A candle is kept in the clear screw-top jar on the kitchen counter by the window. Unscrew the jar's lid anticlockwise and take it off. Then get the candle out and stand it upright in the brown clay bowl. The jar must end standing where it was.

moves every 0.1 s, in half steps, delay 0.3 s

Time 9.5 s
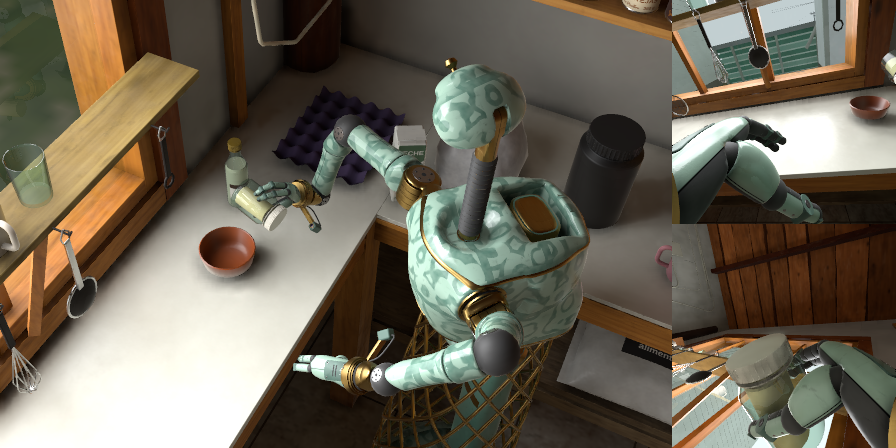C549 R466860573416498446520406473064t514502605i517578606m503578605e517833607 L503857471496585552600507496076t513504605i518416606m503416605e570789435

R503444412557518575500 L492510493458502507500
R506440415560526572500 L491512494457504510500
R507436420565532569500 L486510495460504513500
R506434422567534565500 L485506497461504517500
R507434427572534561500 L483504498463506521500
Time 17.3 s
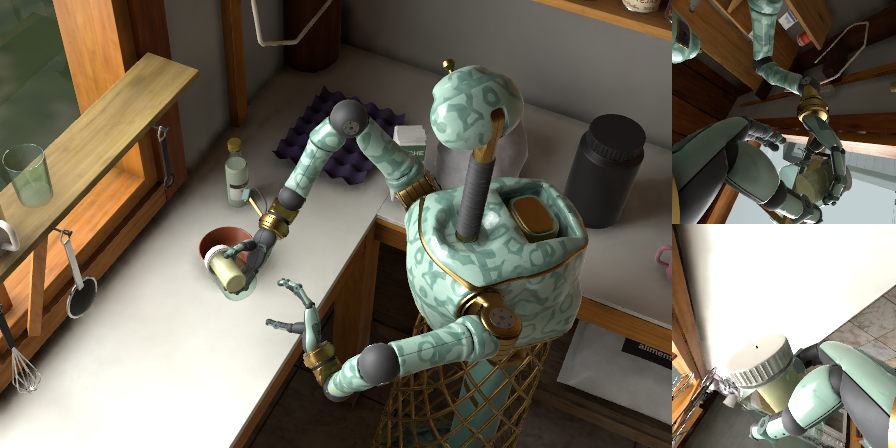C549 R456844516437477426501595469064t512502605i518578606m503579606e515786566 L480854504412497547470582450076t513504605i518416606m503416605e529825452

R503510500440486460500
R503510498434482452500
R505510496430482448500
R508510497429482443500
R506508498432480441500
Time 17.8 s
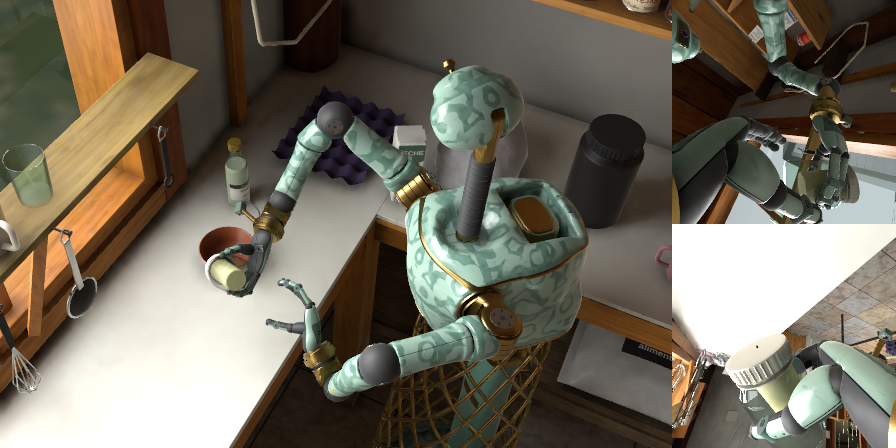C549 R456846516437465431525575439064t513502605i518578606m503579606e507797575 L480854504412497547470582450076t513504605i518416606m503416605e529825452

R506506498434480440500
R506506498437482437500
R507504500440482435500
R507504500441482432500
R506504501442482431500
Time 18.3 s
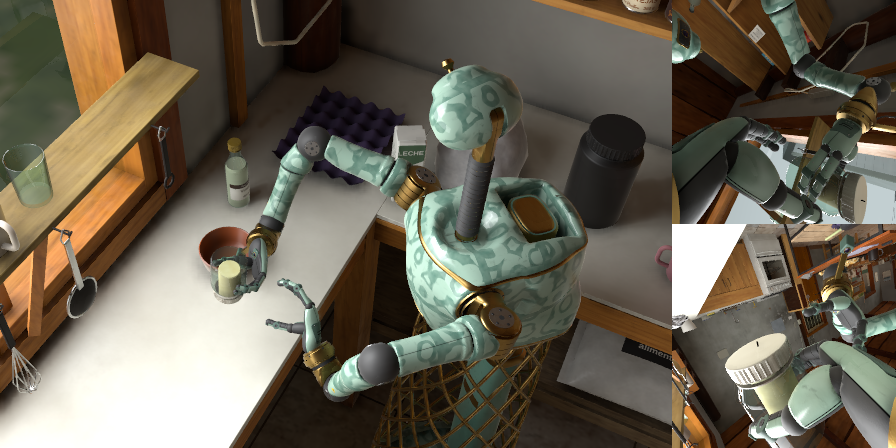C549 R456849516427461444561500421064t514502605i518578606m503579606e499817578 L480854504412497547470582450076t513504605i518416606m503416605e529825452

R504504499446480428500
R504502499449480426500
R504502502454482430500
R504502502459484436500e505510516
R503500500468486449500
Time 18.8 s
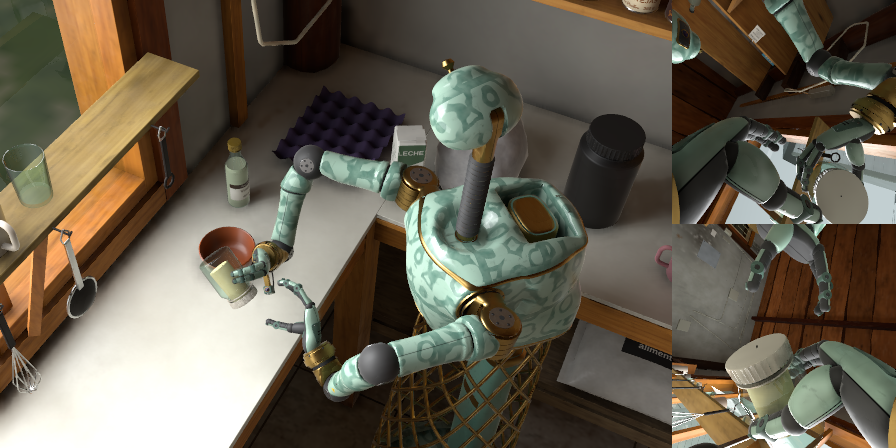C549 R456851517417485446545424453064t514501605i518577606m503578606e497829578 L480854504412497547470582450076t513504605i518416606m503416605e529825452

R503498500479490463500
R503498500487494477500t500540494m501487499
R504498499496498491500
hold
hold
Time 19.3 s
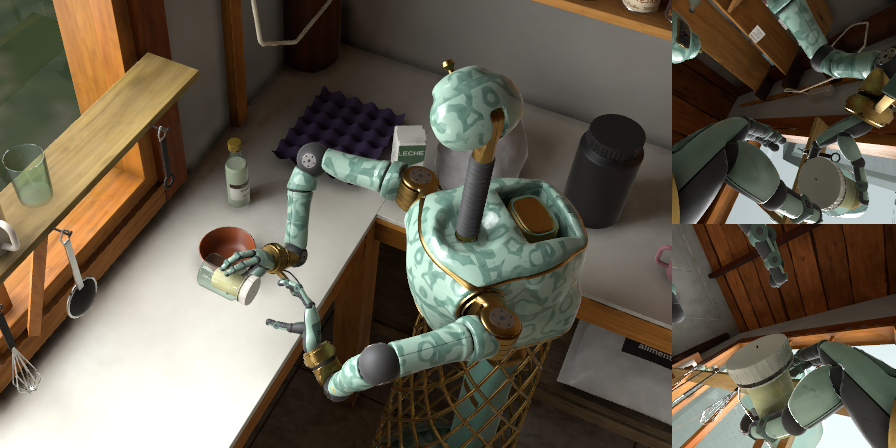C549 R456853517424510436499401487064t514501605i517577606m503578606e498830582 L480854504412497547470582450076t513504605i518416606m503416605e529825452

hold
hold
R503498500
R504498502
R504498502
hold
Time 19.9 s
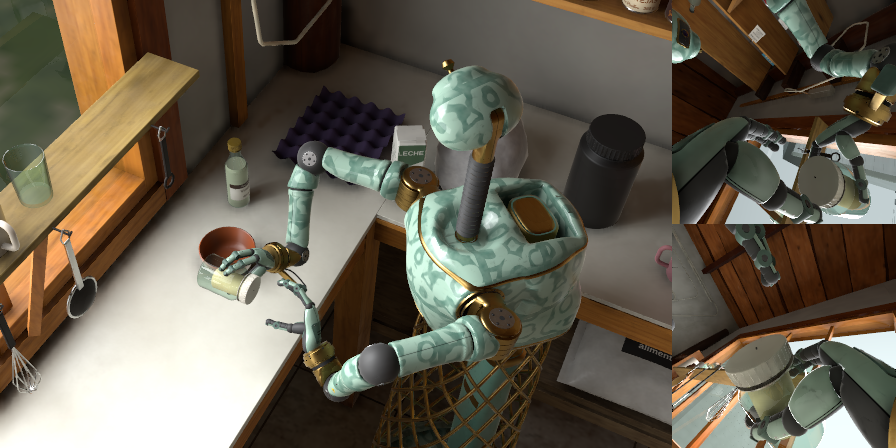C549 R456853517425512435494401489064t512501605i518577606m504578606e498830583 L480854504412497547470582450076t513504605i518416606m503416605e529825452

Rt503540494m500487499
hold
L498498504t500497500i500501500m500501500
L486498511t500489501i500506501m500504500
L472498519500500497500t500497500i500501500m500501500
L464498525t500489501i500507501m500505500
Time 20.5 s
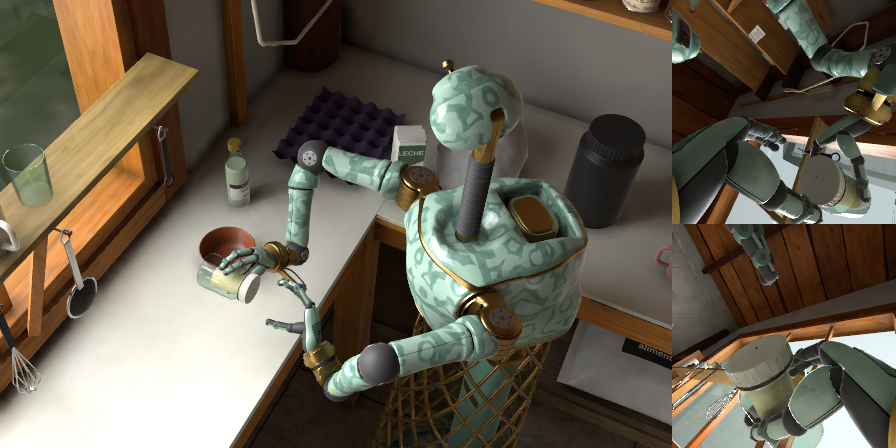C549 R455853518425512435494401489064t512501605i518577606m504578606e499830583 L480854504412497547470582450076t513504605i518416606m503416605e529825452

Rt504540494 L465500524499498498500t500505499i500499499m500499500
L472500519499498498500m500499500
L480498513m500498500
L488498507
L495498504499500498500t500491500i500508500m500509500
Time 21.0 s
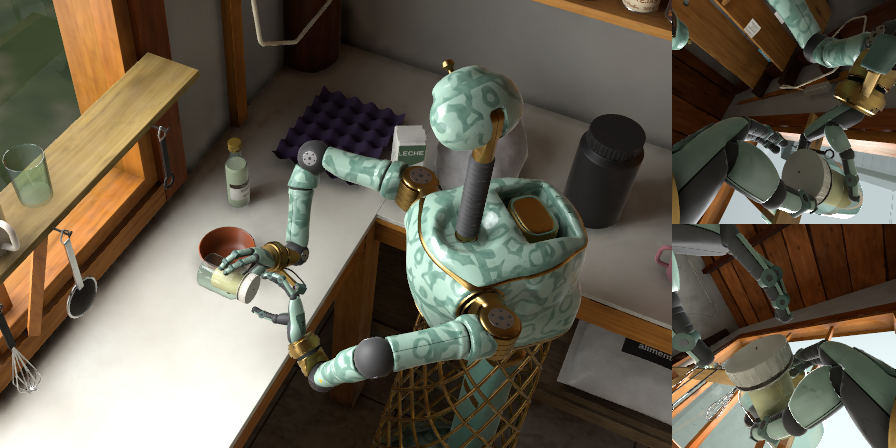C549 R455853518425512435494401489064t512501605i518577606m504578606e499830583 L472854510412498547472582450062t513496605i518422606m504420605e527828457

L501498502t500487500i500512500m500512500
Lt500487500i500512500m500512500
Lt499500500i500499500m500501500
Lt501486499i500507500m500503499
Lt502471496i499517499m500508499
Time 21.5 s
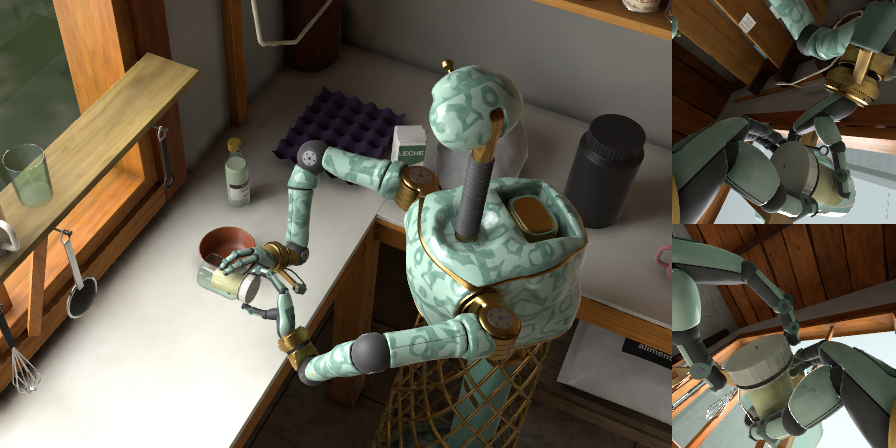C549 R455853518425512435494401489064t513501605i518577606m504578606e499830583 L467854512412499547473582450059t513496605i518425605m504424605e526829460

Lt503460491i499526497m500513498
Lt503462491
L504500499506500498500t503461489i499528495m501516497
L504500499517500492500
L506498498531500484500
L505498496545500476500t506461489
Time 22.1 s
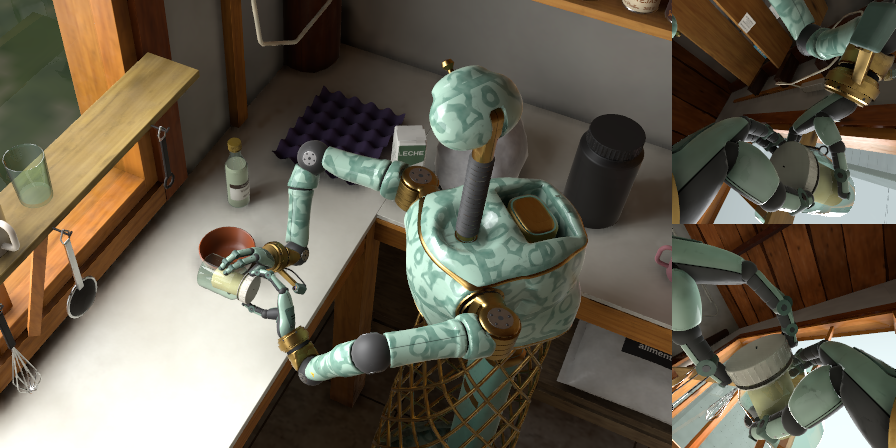C549 R455853518425512435495401489064t513501605i518577606m504578606e499830583 L467854512412499547473582449054t512492605i518427606m503426605e526829460

R504498499 L505498496563500467500
R504498499498500501500 L505498496580500457500t513461489i498525495
L505498496591500451500t517463491i497522496
L503498498594500449500t518467493i497520497m498514498
L503500498592500450500t513469493i497519497m498513498e509544506
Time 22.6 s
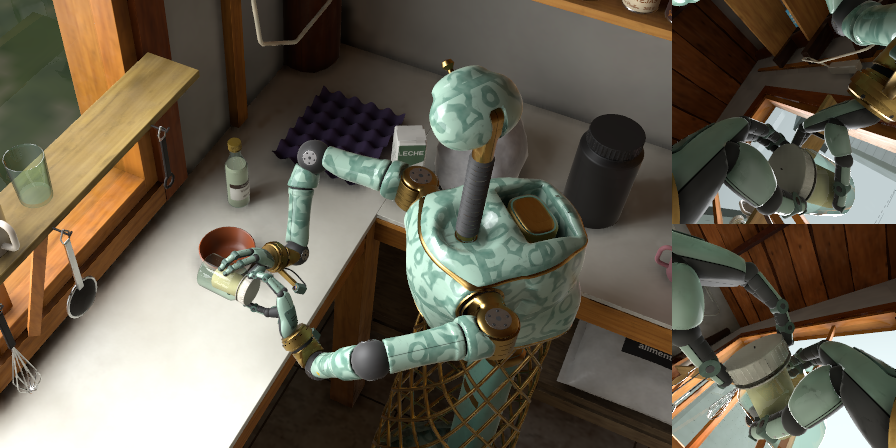C549 R455853517425513435494401488064t513501605i518577606m504578606e499829583 L467854512412499547489598481052t503492604i520429605m505426605e526835460

L506502498592500450500t506469493i498521497
L506502498594502451500t501467493i498523497
L506500498592502453500t499466492i499525496m501512498
L504500499591502451500t498464491i499526496m501513498
L504500499589502452500
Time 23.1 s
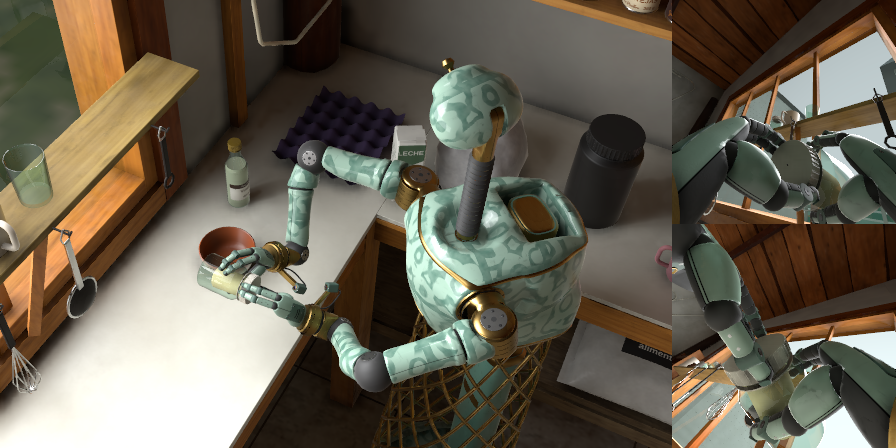C549 R455853518425512435494401488064t512501605i518577606m504578606e498829583 L467854512411500546531572561053t519492605i518426605m502427605e528846461

L506500501590502454500t497464491
Rt505540494m499488499 L506500498592500453500i500526496e511528502
L506500498591502451500
L504502499589502452500
L504502499589502452500t498464491m501513498
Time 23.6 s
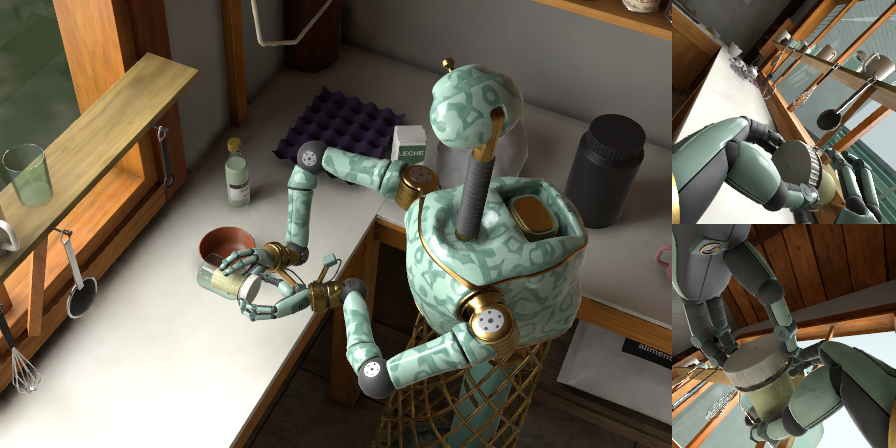C549 R455853518425512435495401488064t511501605i518576606m504578606e498830583 L467853512411499546546483587053t518492605i517427605m502427605e530852461

L506502498591502451500e515528503
L506502498591500451500
Rt506541494i499478499 L506502501591500451500e509508486
L506502501592502453500e506490458
L507502500591502451500t500461490m501513498e509484446
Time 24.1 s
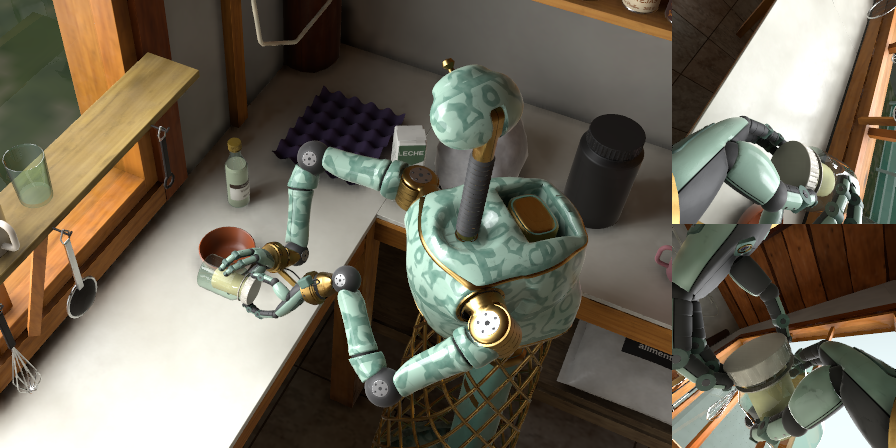C549 R456853518425512435495401488064t512500605i518576606m504578606e498830583 L468853511411499546519408535053t515493605i518427605m503427605e534859461

L509502498591502451500e513484448
L509500498591502451500e518490454
L509500498591502451500e518496464
L509502498591502451500e520510480
R502498499 L507502500582502455500t505461490e518522497
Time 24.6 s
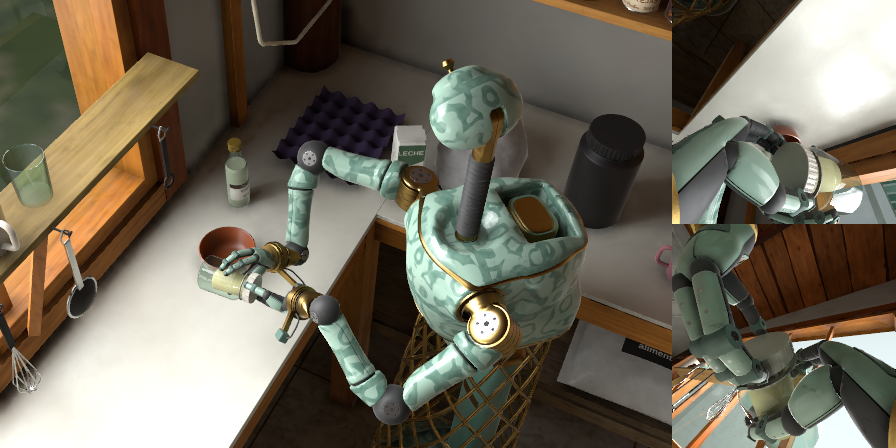C549 R456853518425512435495401488064t514500605i518576606m503577606e499830583 L468854512411499546476416451054t511494604i518429605m504427606e537858450

Rt501541493 L506500498568502464500t506462491i498523496e513526510
L503500498545500476500
L504500499520500490500t505464491i499522496m500513497
hold
Rt500540494
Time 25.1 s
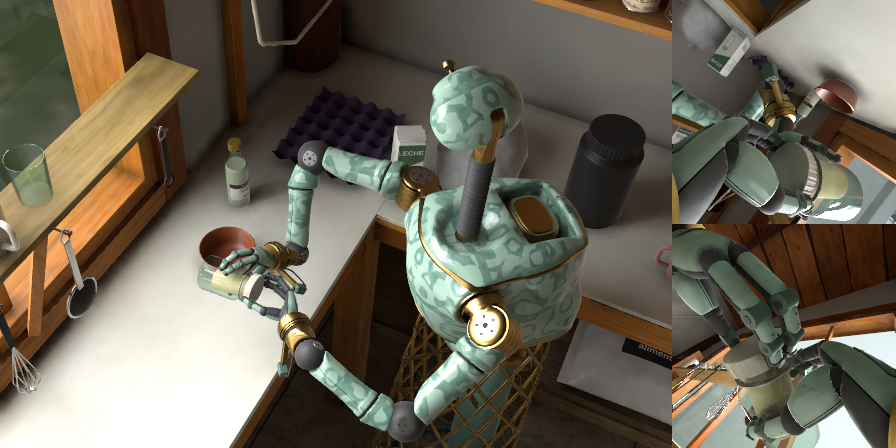C549 R455853518425512435495401489064t516500605i517576606m503577606e499830583 L469854511412499547454490412054t510494604i518428605m504427606e543862445

Lt504462490i499523496
L518500491499498498500t504463491
L542504476501496494500e527498462
L541512471504488482500e532492456
L519522478507478467500t504465492i498522497m501512498e513476465
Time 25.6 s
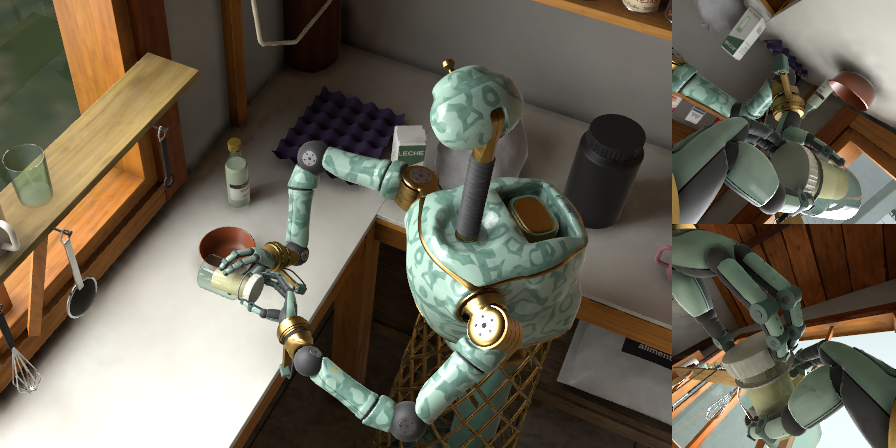C549 R455853518425512435494401489064t514501605i517576606m503578606e499830583 L469854511411499546454500411054t512494604i518428605m503427605e544864446

L498528487509470456500e491452469
L490530490509470456500e482446476
Rt501541493m501489499 L490524493511474462500e485470494
L492520496511476464500t502463491i500523496e492508513
L494520495509476463500
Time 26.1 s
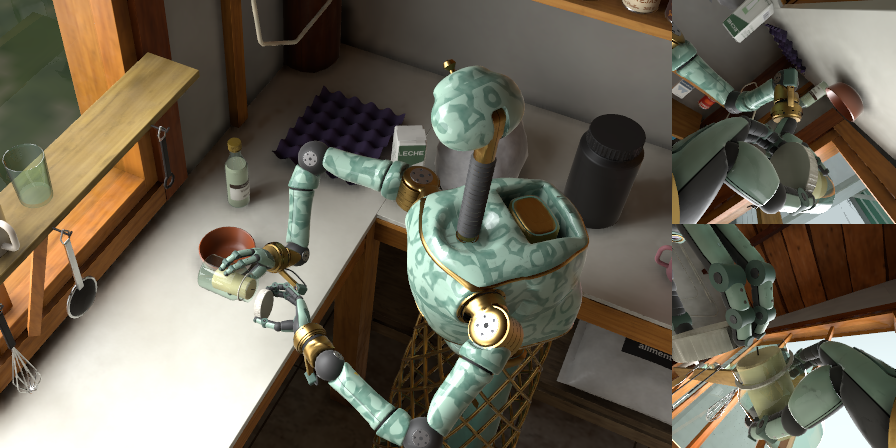C549 R456853517425512435494401489064t514501605i517577606m503578606e499830583 L474859505407519532470514406054t513494605i517428605m503427605e549858435

L489528488510470454500
L481538485514460442500
L474544482515454433500
L471546482517452429500
L471548482518452431500
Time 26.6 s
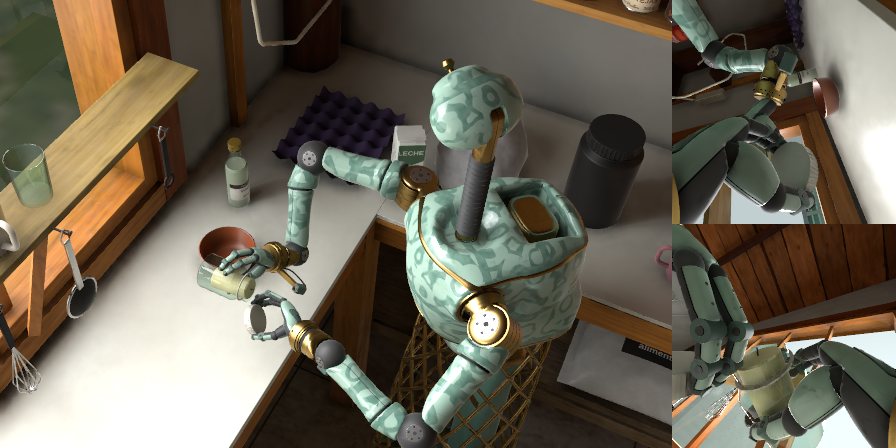C549 R455853518425512435494401489064t512501605i518577606m504578606e499830583 L470867502415551513503528404054t513494605i518428605m503427605e547859438

L470548480516452432500t502464492
L473546481514456436500
L479544483512462446500
L482544483510468454500
L490552487509478468500
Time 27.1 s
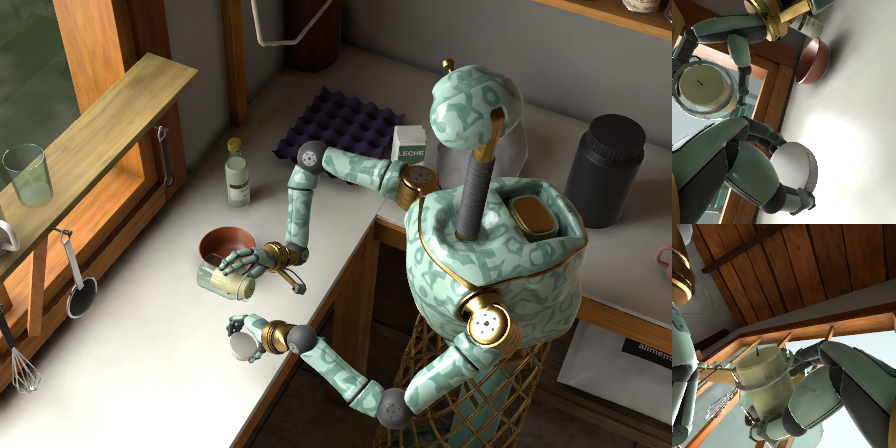C549 R455853518425512435494401489064t512501605i518577606m504578606e499830583 L462882497463593496561521423054t513494605i518428605m503427605e537858451

L501562494503490485500
L505554496500496497500
L508540497
L510524497
L510512497t503469494i499519497m501510498
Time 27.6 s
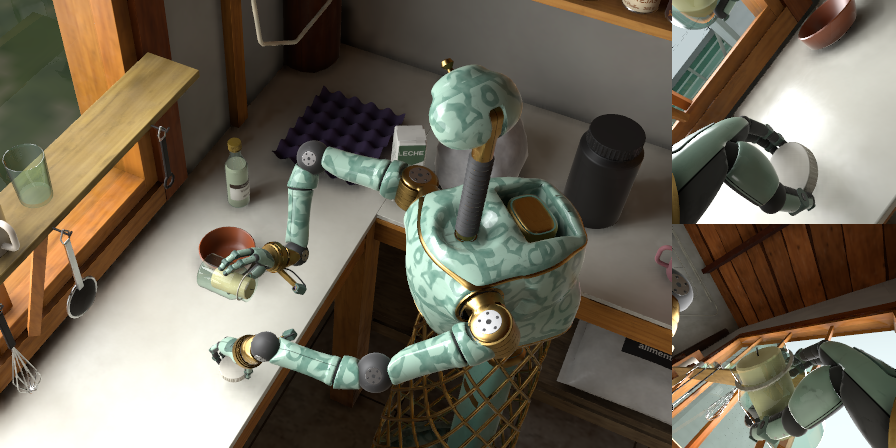C549 R455853518425512435494401489064t512501605i518577606m504578606e499830583 L458897494500600500582500442054t513494604i518428605m503427605e529851465

L510504500t501487500i499508500m500504500
Lt500501500i500499500m500499500
Lt500502500i500498500m500498500
Lt500502499i500497500m500496500
Lt500503499i500496500m500495500
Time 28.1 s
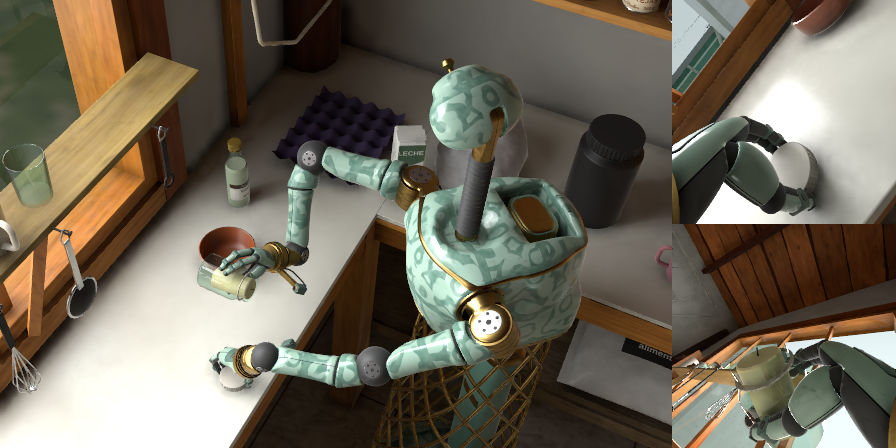C549 R456853517425512435494401489064t512501605i518577606m504578606e499830583 L457904493500600500582500443054t513494605i518428605m503427605e529852468

Lt500509499i500490500m500489500
L510500497t500507500i500489499m500488500
Lt500503500i500493499m501489500
Rt503540494m500488499 Lt500499501i500501500m501492500
L510496500t500497500i500504500
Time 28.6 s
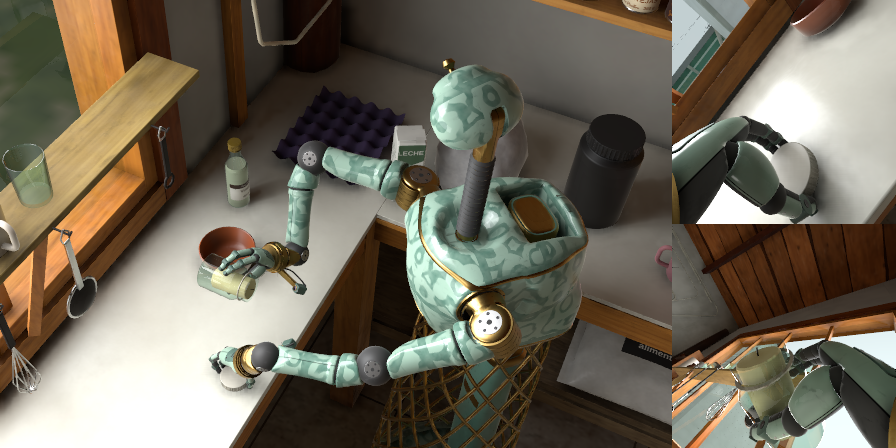C549 R455853518425512435494401489064t512501605i518577606m504578606e498830583 L457904494500600500582500443064t513500604i518423605m503423605e529852468

R503498500 L510476500t500498501i500504501
R504496502500502500500 L512448499498504501500m500503500
R507496502500504500500 L521440494495522516500m499507500
R507496502501506502500 L534448492493542533500m499508501
R505496504501508502500 L542460489490556543500
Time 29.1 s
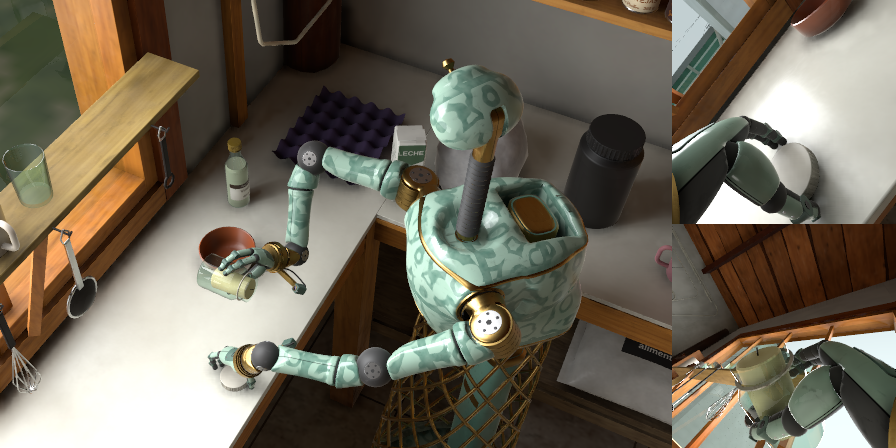C549 R455853518425512435494401489064t513501605i518577606m504578606e499830583 L457902494500600500582500443074t513502604i518419605m504411605e529852467

R504494505500508500500 L543468487488566550500
R503496508500506500500 L543474487486570554500t500497500i500504500m500505500
R503496508501506502500 L542476489486572554500e534506452
R503498508501508502500 L539476488486572554500e529500458
R502496506500508500500 L538476487486570554500t500501500i500499500m500500499
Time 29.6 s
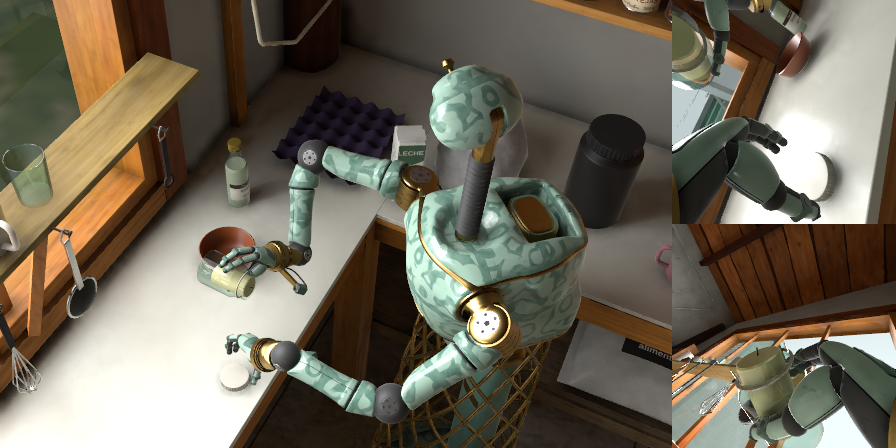C549 R455852519421512440494401489064t513501605i518577606m504578606e499829584 L464890491468595498550515414069t513501605i518420606m503419606e537858450

R502496506500508500500 L538476484486570554500t500492500i500505500m500503499e519496475
R505496506500508500500t504541493 L538476484487572552500t500499500i500501500m500501500e510488480
R505496506503508500500 L533474487484570555500t500493500i500505500m500503500e502482486
R504496505501506502500 L528472494479564559500t501482499i499512500m500507500
R502496506500506500500 L518466507469554561500t500502499i500498499m500499500
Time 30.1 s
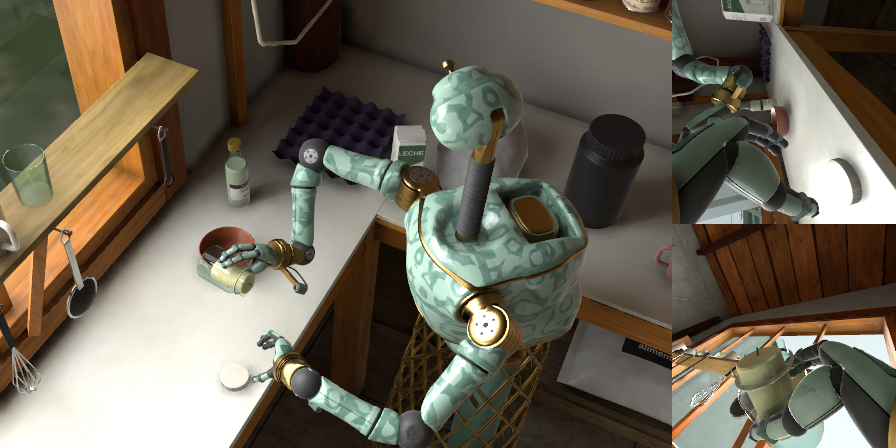C549 R455852521417512445493401489064t513501605i518577606m504578606e499830584 L473882489431569521478507403063t513499605i518424606m503424605e547859438

R502496506500508500500 L507458525458540564500
R503496508501508502500 L501454537452530569500i500492500
R505496506501506502500 L500452540452526572500i500497500
R505496504500504500500 L499452538453524571500t500502500e484482505
R504496502500504500500 L498452537453526571500e480482510
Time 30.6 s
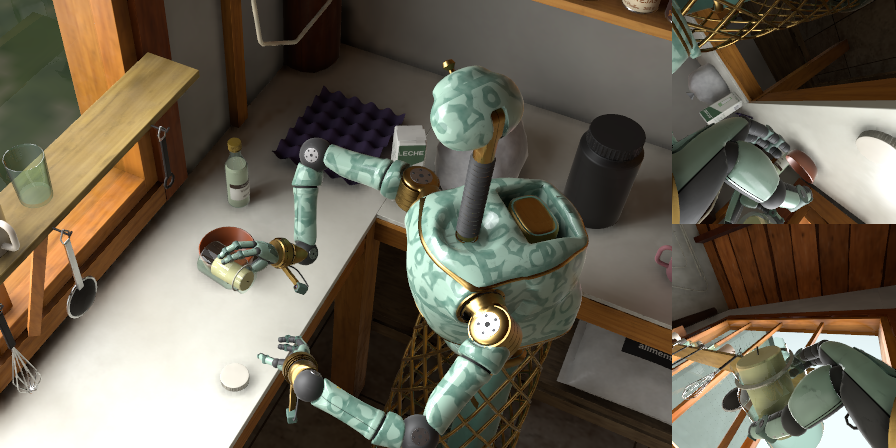C549 R455851523413512452493401489064t514501605i518577606m504578606e499829585 L478872490421537549439458433052t513492605i518428605m503426605e547854435

L498454534456526568500e481484512
L499458531462522562500
Rt501541493 L499466526469516549500
L501476517478512534500
L502486509486508521500
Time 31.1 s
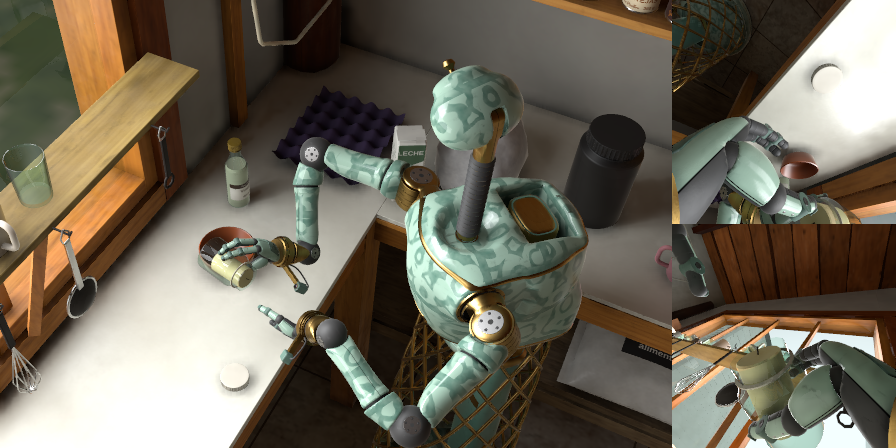C549 R455851525411512455492401489064t514501605i518577606m504578606e500829585 L476858502420507559476406478060t513497604i518425605m503424605e543848435

hold
L504498499
hold
hold
R507496500509502508500 L495504506505500506500
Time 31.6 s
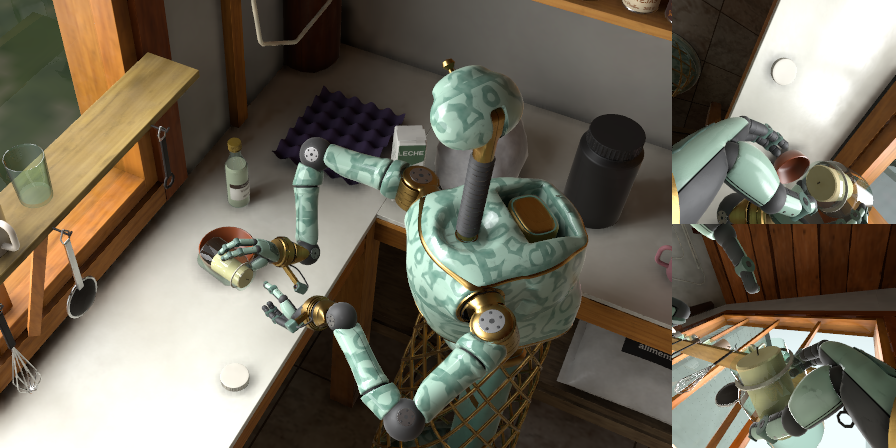C549 R454851525411512455492401489064t513501605i518577606m504578606e500829585 L475852506426497567503400498060t513497604i518425605m503424605e540845437

R507494500517502515500 L484508515511500512500
R507490500519502518500 L479508521515500516500
R506488498519500521500 L475506524517500519500
R508488497520500523500 L477506523521500521500
R506486495523500523500 L482504519523500523500
R508486494524500525500 L490504513522500526500
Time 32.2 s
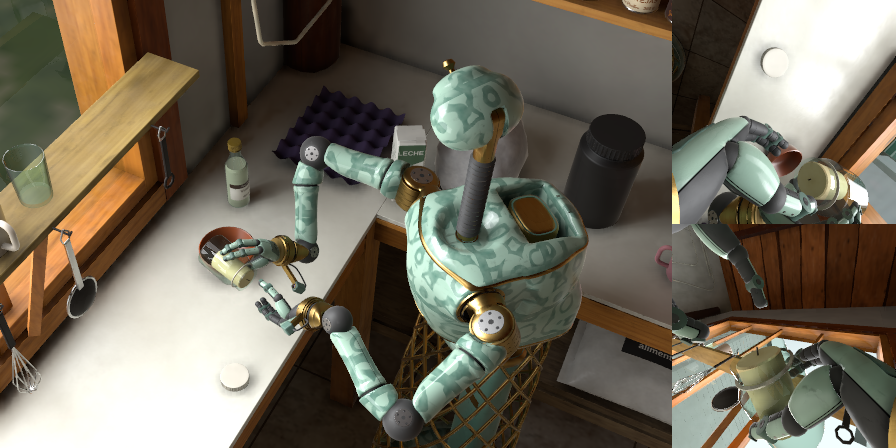C549 R455850525410508457501402479064t513501605i518577606m504578606e500828585 L472853509426486566510401491060t513497604i518425605m503424605e540849439

R508484494522500526500 L496504508523500527500
R509486496522500526500 L500504503524500525500
R509488496521500524500 L501504502521500521500
R506490495516500518500 L501504502516498518500
R505492496510500510500 L503504500510498513500
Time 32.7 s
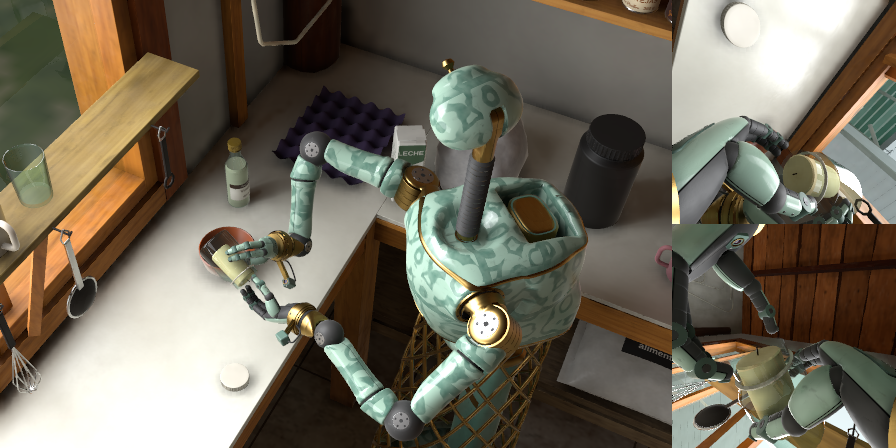C549 R456846524410495457523411460064t513501605i518577606m504578606e500825585 L466854514433457561532410471060t513497604i518425605m503424605e543861445

R506496498506500505500 L504500499505500506500
Re501506504 L504498499
hold
hold
Lt500496500i500504500
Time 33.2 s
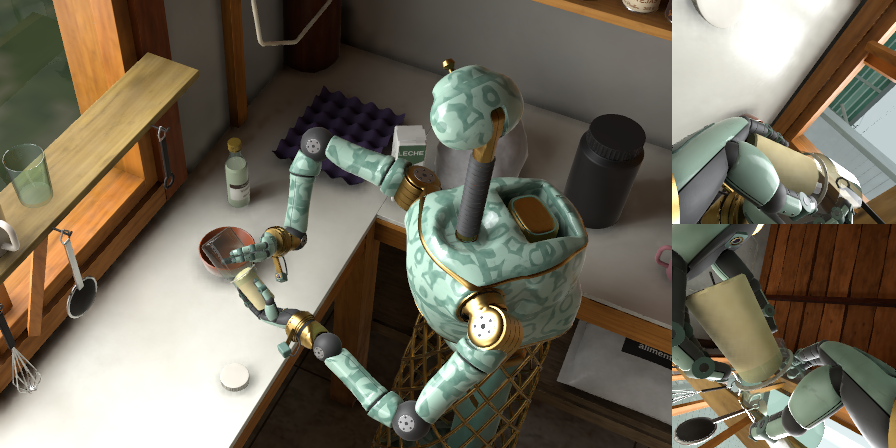C549 R457844524411488456536422449064t513501605i518577606m504578606e500822585 L466854514441440554545420460061t513497604i518424605m503424605e546868449

Lt500487500i500512500
Li500512500
Lt500488500i500512500
Lt500499500i500501500m500501500
Lt500497499i500501499m500504500
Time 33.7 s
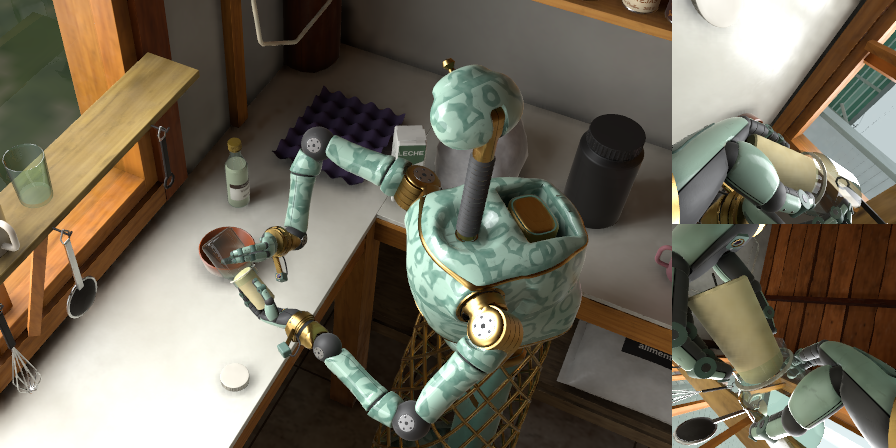C549 R457844524411488456535422449064t513501605i518577606m504578606e501823586 L466854514441440554545420460051t513491604i518431605m503424605e546868449

R503496500 Lt501493499i500505499m500507500
R490484510 Lt501491499
R477474523499498498500 Lt501491499i500507499
R469478539492486489500 Lt500489498i499509499m500503500
R464490548483472475500 Lt500488498i499510499m500503500
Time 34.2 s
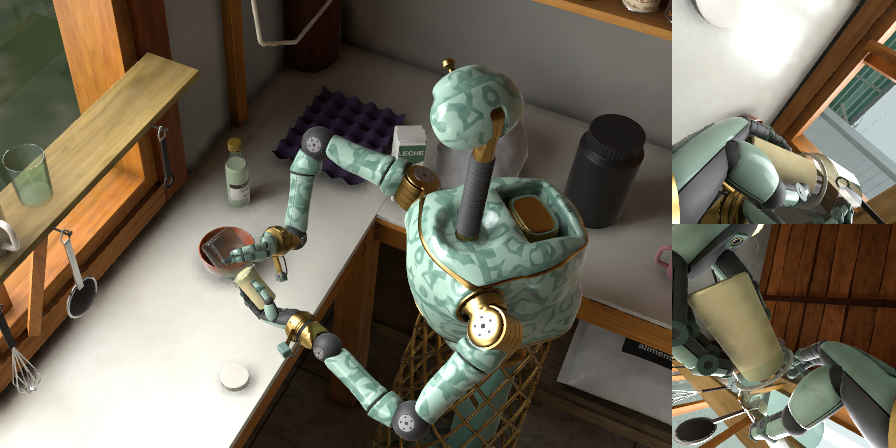C549 R456844524411488456535422449064t513501605i518577606m504578606e501823586 L466854514441440554545420460040t513485604i518436605m503428605e546868449

R466506548479460463500 Lt501486497i499511498
R471518545475452457500 Lt501485497i500512498m500503500
R474526542472450453500 Lt502483496i500513497
R476528538473452455500 Lt502483496m500503499
R482520529478462464500 Lt502482496i499514497
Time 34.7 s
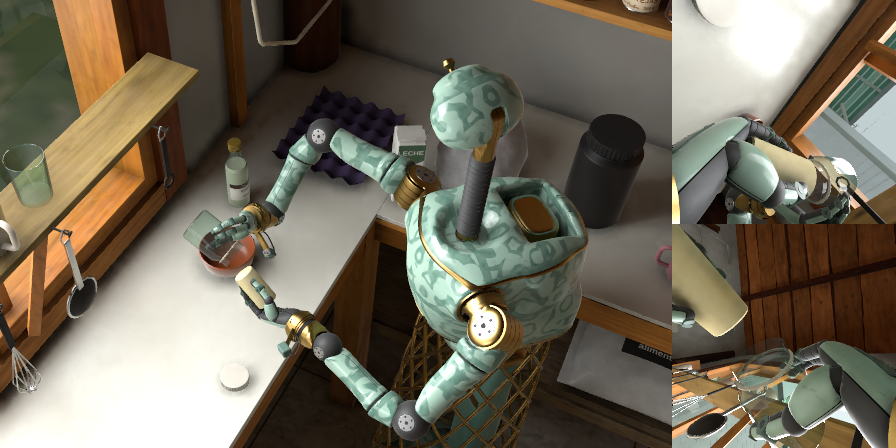C549 R447842535423500436527410467064t513501605i518577606m504578606e503821591 L466854515441440554545420460037t512483604i518437605m503432605e546868449

R489512518483472475500 Lt502481496m500504500
R499506508492486486500 Lt502480495i499515497
Lt503479494i499516496
Lt503478494i499517496m500504499
Lt503477493
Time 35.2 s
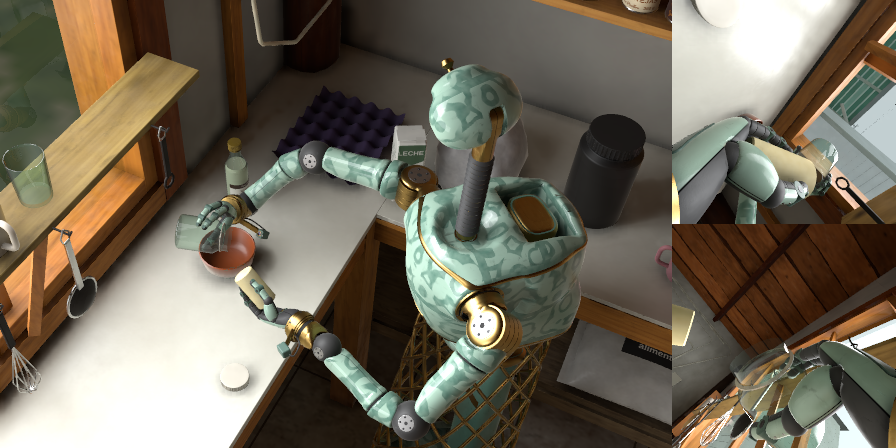C549 R441848543452506412503400492064t513501605i518577606m504578606e500832586 L466854514440440554545420460035t512483604i518437605m503433605e546868449

Lt503476493i499518495m500505499
Lt503475492i499519495
hold
R508496497 Lt503473491i500520494m501506499
hold
Lt503472490i499522494
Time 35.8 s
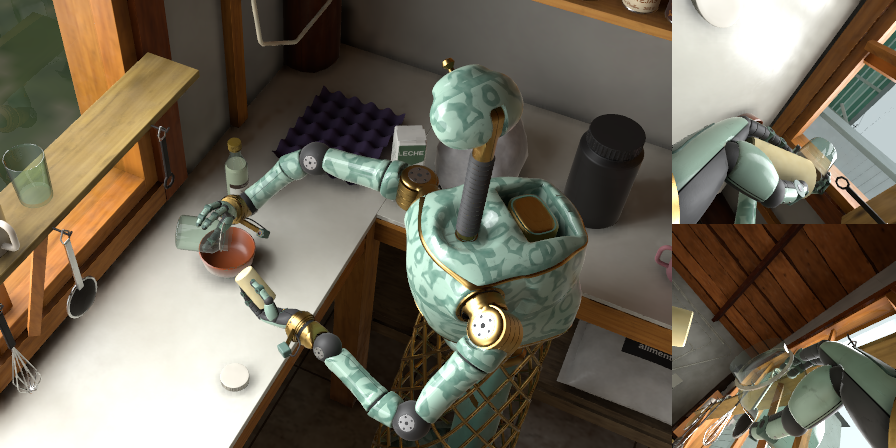C549 R441849543452506412502400492064t513501605i518577606m504578606e500833585 L466854514441440554545420460034t513482604i517438605m503433605e546868449

Lt503471489i499522493m500507498
Lt503470489
Lt504469488i499523492m500508498
R506500498499498498500
R508504501498498491500 Lt504467487i498524492
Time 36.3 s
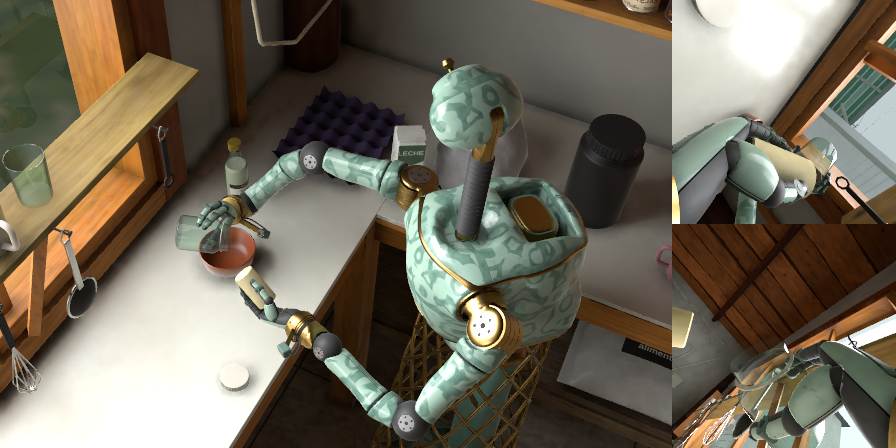C549 R441849543452506412502400492064t513501605i518577606m504578606e500833585 L466854514441440554545420460034t513482604i518438605m504433605e546868449

R512510506498498484500e498498494
R512516513497498477500e497494492 Lt505466485i499526491m500509498
R514520522497502470500e496488495
R514526532495508461500e500480500 Le493490500
R517530545494516452500e502476503 Le494500505
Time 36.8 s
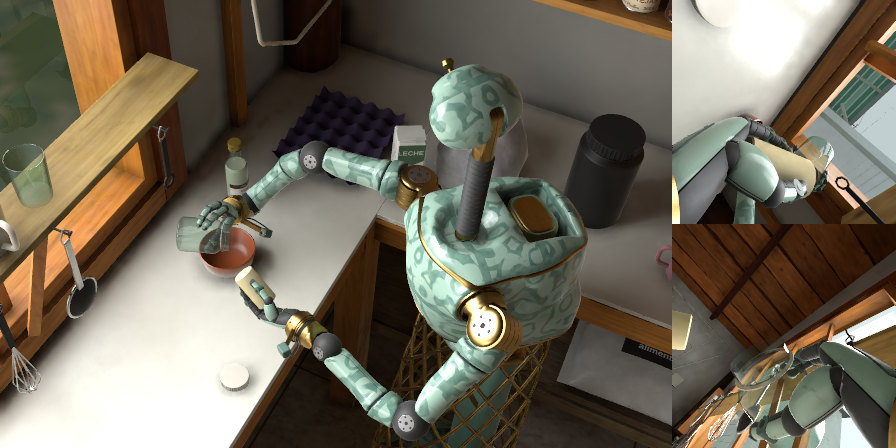C549 R442850544454508412495400493064t513501605i518577606m504578606e500832585 L466854514441440554545420460033t512481604i518438605m503433605e546868449

R519534558489524446500e505468504 Lt504467486i499525491
R522534571485532441500e505468504 Lt504469487i499524492m501508498
R527534582480540437500e507464502 Lt504470489i499523493
R536532593473548435500e508462501 Lt504471489m501507499
R547532605466556438500e510466503
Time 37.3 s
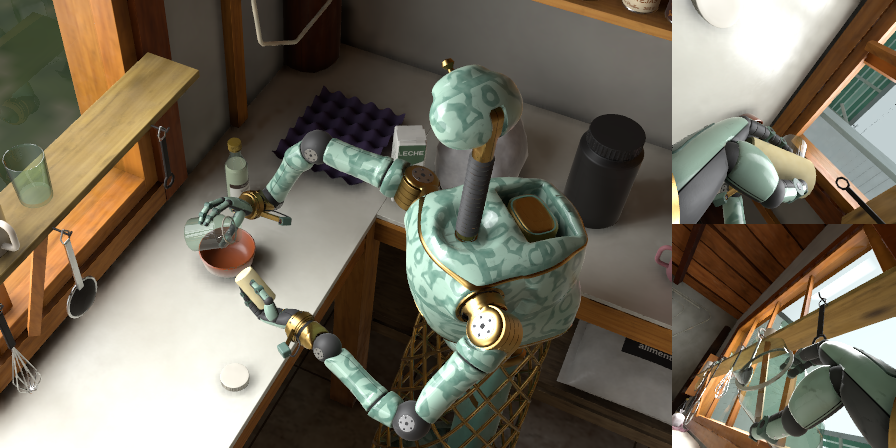C549 R445859555450522416455411503064t513501605i518577606m504578606e501825587 L466854514440440554545420460033t513481604i518438605m503433605e546869449

R562528614459564443500e512470506 Lt503472490i499522493
R576524620455572451500e516472511 L504500499
R590518618457574463500e521478517 Li499521494m500506499
R597510605459570476500e521484521
R593504585466562485500t504540494e520488520
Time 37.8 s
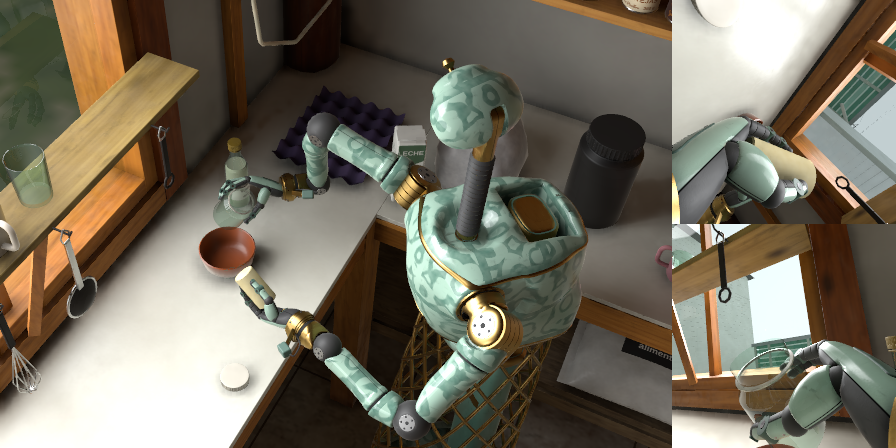C549 R455869584432536436427456553064t512501605i518577606m504578606e504814588 L466854514441440554545420460033t513481604i518438605m504433605e546868449

R577502562477550493500e515492516
R555500536485534497500e511496512
R529498515492516499500
R511498504
R504500499500502500500
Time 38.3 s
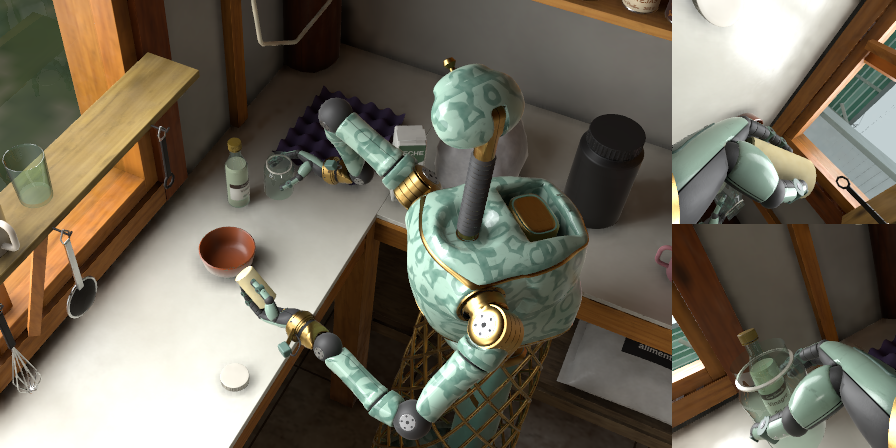C549 R477872612411537473469495595064t512501605i518577606m504578606e509809594 L466854515441440554545420460034t513481604i518438605m503433605e546868449

R503500498
hold
R501500504t505540493i499477499 L506498498497500502500
R495506524 L505502496484496505500
R488516544 L506506495466492508500
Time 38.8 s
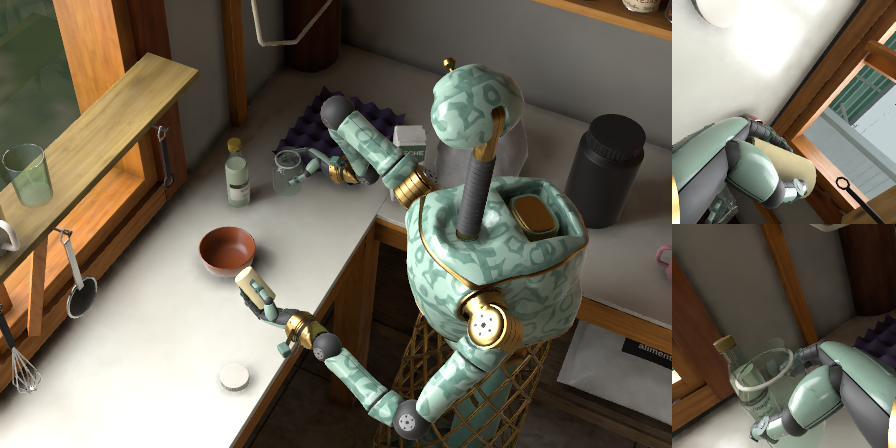C549 R481872615410537479477499597064t512501605i518577606m504578606e510809595 L466854514440440554545420460034t513481604i518438605m503433605e546868449

R481524565 L506510495442486514500
R478528577 L508512494425482520500
R478530580 L508514494420482521500
R472532572 L508512494420482521500
R456534551502500499500 L510512493420482521500
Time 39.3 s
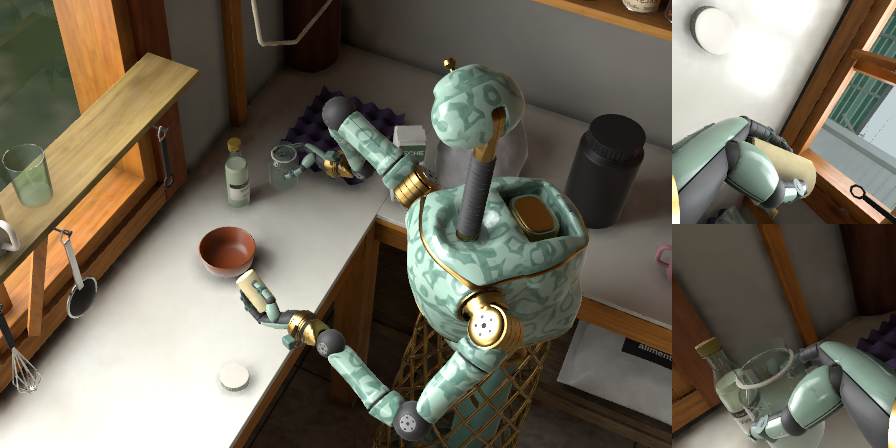C549 R477875624410537478476499597064t514501605i517577606m503578606e511812598 L467856514440452564552416485034t513481604i518438605m503433605e546868448

R446534528 L510512493420482521500
R448530507 L509514496420482521500
R458528494t502540493 L510514497420482521500e471484535
R474526492 L509514498420482521500e473488541
R491522494 L508516501421490518500e474482535
